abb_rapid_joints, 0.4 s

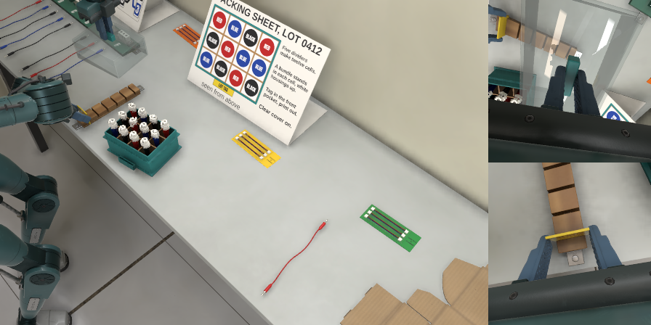R joints 85 -10 -125 103 -145 64 108, 350 129 39, 50 28 -82, 50 -87 1, 49. L joints 88 51 -84 100 89 -94 0, 473 245 221, 1 0 -100, 75 66 1, 13. Torso joints 415. Base. Camera 561 -1005 1132, 15 60 -78, 97 -25 0
T_ROB_R: MoveAbsJ [84.5,-9.6,-124.9,103.3,-144.5,64.4,108.1], vmax, fine, tool0;
T_ROB_R: g_MoveTo 49.2;
T_ROB_L: MoveAbsJ [88.3,51.2,-84.2,100.4,89.1,-94.1,0.3], vmax, fine, tool0;
T_ROB_L: g_MoveTo 13.3;
Set_torso [415.1];
Set_base [0.0,0.0,0.0];

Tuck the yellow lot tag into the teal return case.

T_ROB_R: MoveAbsJ [86.1,-9.0,-123.3,104.9,-142.9,65.3,107.4], vmax, fine, tool0;
T_ROB_R: g_MoveTo 37.8;
T_ROB_L: MoveAbsJ [88.3,51.2,-84.2,100.4,89.2,-94.1,0.3], vmax, fine, tool0;
T_ROB_L: g_MoveTo 0.0;
